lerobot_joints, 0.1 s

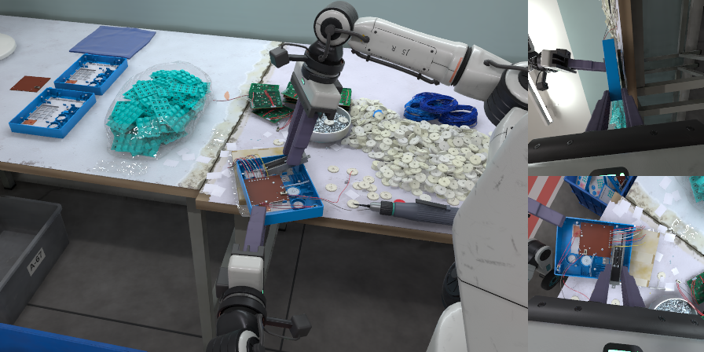R joints 32 115 -24 89 -61 88 -33, 341 -577 63, 22 9 -97, 38 -93 0, 21. L joints 78 -17 -98 72 -64 -9 -125, 374 -420 29, 9 -100 -1, 0 1 -100, 24. Torso joints 57. Camera 253 176 625, 14 -76 -63, -98 -20 1
{"right_j1.pos": 31.8, "right_j2.pos": 115.2, "right_j3.pos": -24.3, "right_j4.pos": 89.2, "right_j5.pos": -61.4, "right_j6.pos": 88.3, "right_j7.pos": -32.8, "right_grip.pos": 16, "left_j1.pos": 77.9, "left_j2.pos": -16.7, "left_j3.pos": -98.4, "left_j4.pos": 72.3, "left_j5.pos": -63.7, "left_j6.pos": -9.3, "left_j7.pos": -125.3, "left_grip.pos": 18, "t1.pos": 57.5}

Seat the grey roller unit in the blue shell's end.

{"right_j1.pos": 34.9, "right_j2.pos": 115.5, "right_j3.pos": -27.4, "right_j4.pos": 91.4, "right_j5.pos": -60.8, "right_j6.pos": 85.1, "right_j7.pos": -30.2, "right_grip.pos": 11, "left_j1.pos": 77.6, "left_j2.pos": -16.6, "left_j3.pos": -98.2, "left_j4.pos": 72.3, "left_j5.pos": -64.0, "left_j6.pos": -9.4, "left_j7.pos": -125.3, "left_grip.pos": 11, "t1.pos": 57.5}
